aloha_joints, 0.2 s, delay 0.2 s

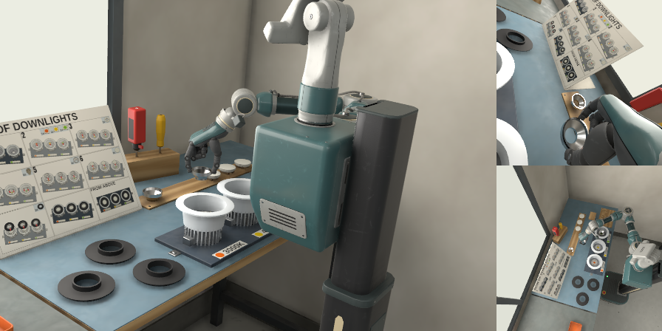R joints 85 73 -86 114 88 -53 -1, 504 -214 106, 0 -1 -100, 75 67 0, 34, tips 15 13 125, 15 79 125, 6 45 63, -10 41 57, -22 42 51. Torso joints 639. Base. Camera -474 968 664, 54 -78 -33, -80 -59 9
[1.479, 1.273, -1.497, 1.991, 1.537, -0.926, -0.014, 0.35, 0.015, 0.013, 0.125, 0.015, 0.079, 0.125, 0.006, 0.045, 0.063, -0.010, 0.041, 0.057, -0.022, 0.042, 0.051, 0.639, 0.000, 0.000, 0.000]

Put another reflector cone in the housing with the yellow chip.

[1.518, 1.461, -1.383, 2.182, 1.870, -1.083, -0.384, 0.19, 0.016, 0.027, 0.123, 0.016, 0.065, 0.123, 0.006, 0.045, 0.063, -0.011, 0.041, 0.057, -0.021, 0.041, 0.052, 0.639, 0.000, 0.000, 0.000]
